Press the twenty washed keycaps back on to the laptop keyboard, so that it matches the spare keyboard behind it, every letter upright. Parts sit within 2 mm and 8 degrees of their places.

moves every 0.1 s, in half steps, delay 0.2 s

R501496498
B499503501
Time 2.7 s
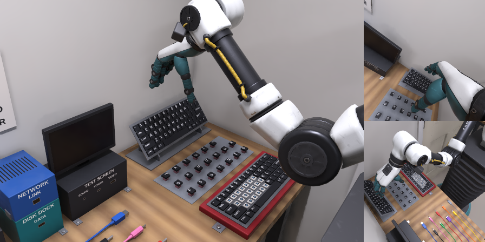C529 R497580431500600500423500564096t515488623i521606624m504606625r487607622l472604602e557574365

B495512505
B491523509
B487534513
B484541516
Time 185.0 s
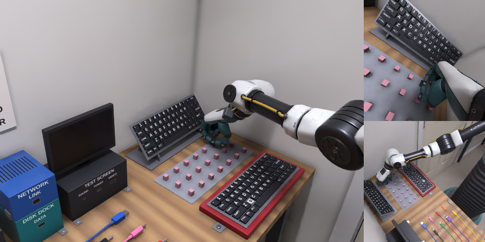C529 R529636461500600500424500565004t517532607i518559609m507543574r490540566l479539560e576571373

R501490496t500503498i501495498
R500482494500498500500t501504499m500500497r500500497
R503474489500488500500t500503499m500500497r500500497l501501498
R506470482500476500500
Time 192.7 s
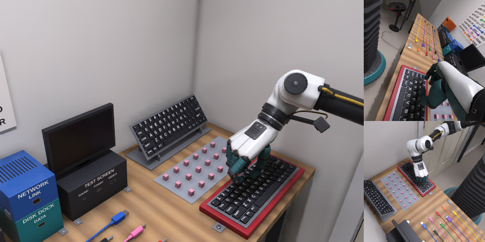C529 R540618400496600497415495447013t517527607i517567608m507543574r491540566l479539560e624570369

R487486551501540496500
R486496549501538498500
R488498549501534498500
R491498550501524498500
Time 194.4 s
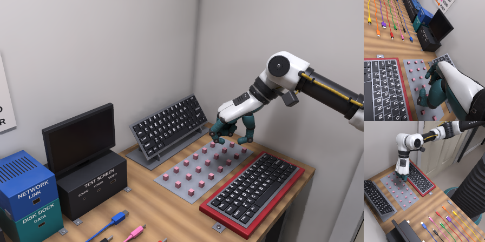C529 R535612425500600500400500492022t516521608i516573610m507543574r491540566l479539560e613572372

R499464498t500482503i500511499
R501472496i500503499
R499484496t500497499
hold
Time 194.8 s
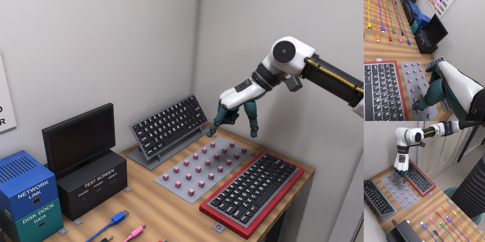C529 R535603426500600500400500492068t515491624i515603625m507543574r491540566l479539560e614568374

hold
hold
hold
hold
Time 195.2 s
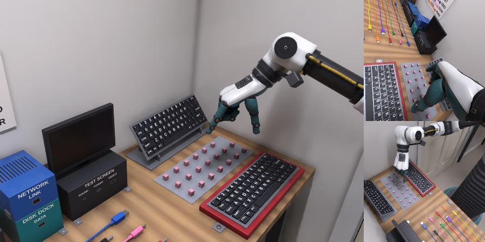C529 R535602425500600500400500492072t515488623i515605624m507543574r491540566l479539560e614567375

hold
hold
hold
hold
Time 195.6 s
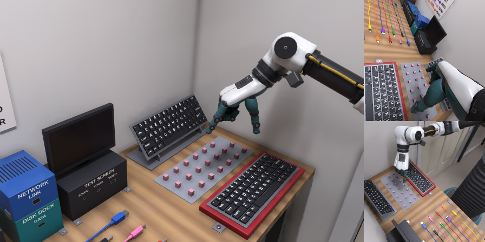C529 R535602425500600500400500492072t515488623i515605624m507543574r491540566l479539560e614567375

hold
hold
hold
hold
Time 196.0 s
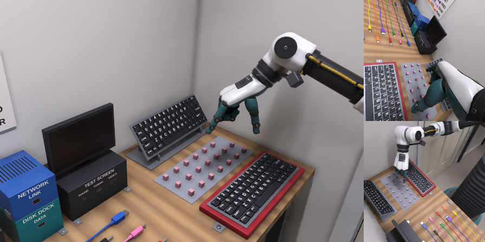C529 R535602425500600500400500492072t515488623i515605624m507543574r491540566l479539560e614567375

done
